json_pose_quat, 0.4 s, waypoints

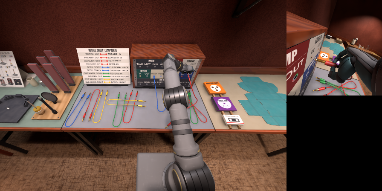R 657 -152 220, 37 -33 -87, -25 -94 25, 2, tips 12 28 90, 16 47 91, 5 38 52. Base. Head 0 49. Camera 18 159 711, 66 0 -75, 0 -100 0
{"arm": {"position": [0.657, -0.152, 0.220], "rotation": [0.150, 0.961, -0.100, 0.209], "gripper": 0.002, "thumb": [0.012, 0.028, 0.090], "index": [0.016, 0.047, 0.091], "middle": [0.005, 0.038, 0.052]}, "base": [0.000, 0.000, 0.000], "head": [-0.001, 0.851]}

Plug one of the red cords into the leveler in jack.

{"arm": {"position": [0.662, -0.154, 0.218], "rotation": [0.145, 0.958, -0.087, 0.232], "gripper": 0.000, "thumb": [0.013, 0.033, 0.088], "index": [0.017, 0.043, 0.089]}}
